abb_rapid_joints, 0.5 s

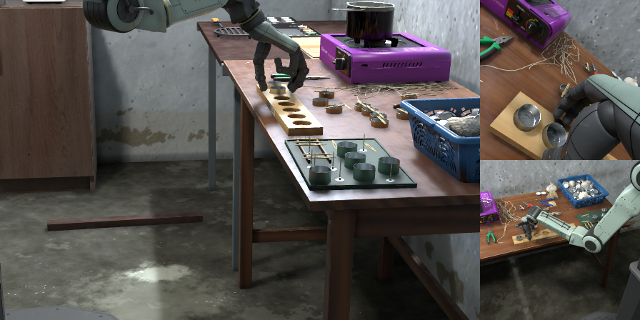R joints -34 17 81 -23 -69 41, 614 292 39, 0 0 -100, 100 -6 0, 51, tips 19 20 149, 31 91 150, 8 91 150, -13 48 77. Torso joints 675. Camera 128 -1586 480, 19 93 -31, 98 -20 1
MoveAbsJ [-34.4,16.9,80.7,-23.5,-68.8,40.9], vmax, fine, tool0;
g_MoveTo 51.2;
Set_thumb [19.4,20.3,148.6];
Set_index [30.9,90.7,150.3];
Set_middle [7.9,90.5,150.1];
Set_ring [-13.4,48.3,77.3];
Set_torso [674.8];

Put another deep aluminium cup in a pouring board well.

MoveAbsJ [-34.4,16.9,81.9,-23.3,-69.9,40.4], vmax, fine, tool0;
g_MoveTo 51.9;
Set_thumb [19.4,20.9,148.6];
Set_index [30.9,92.2,149.6];
Set_middle [7.9,91.2,150.0];
Set_ring [-13.4,48.3,79.9];
